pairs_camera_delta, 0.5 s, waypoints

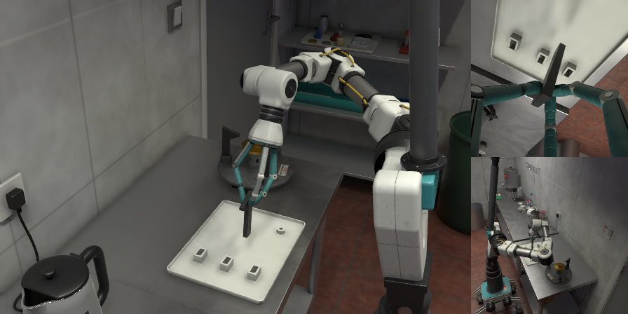R 37 109 1274, -23 97 8, 89 25 -39, 5, tips 0 -16 198, 4 3 197, -4 4 197. Base. Camera 897, 2 -87 -50

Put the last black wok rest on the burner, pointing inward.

position x=+98 y=-109 z=+152 rotation rx=+0.5 ry=+6.6 rz=+3.3 grip=+12 thumb thumb_x=+0 thumb_y=+20 thumb_z=-7 index index_x=-20 index_y=-16 index_z=-11 middle middle_x=+21 middle_y=-13 middle_z=-11 | base forward=+0 left=+0 turn_left=+0.0
